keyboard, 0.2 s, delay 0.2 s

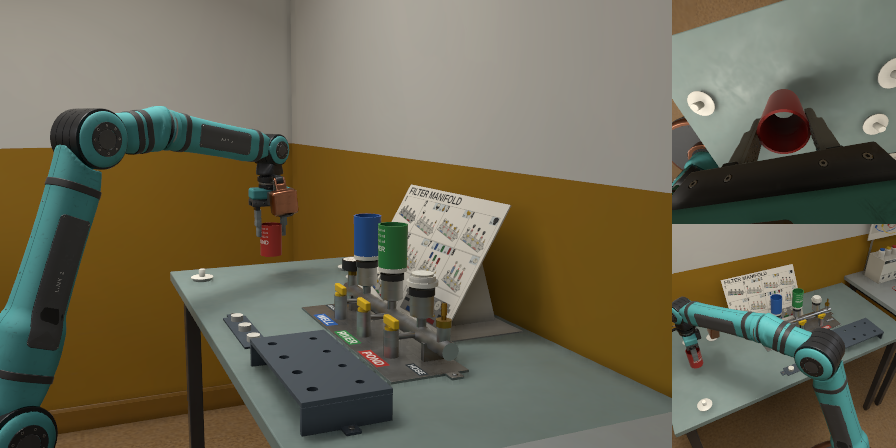R -178 319 1821, 0 100 0, 93 0 36, 57. Camera 439, 0 16 99, 100 0 0

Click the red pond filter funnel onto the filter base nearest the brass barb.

> d21 r20 s39 x10
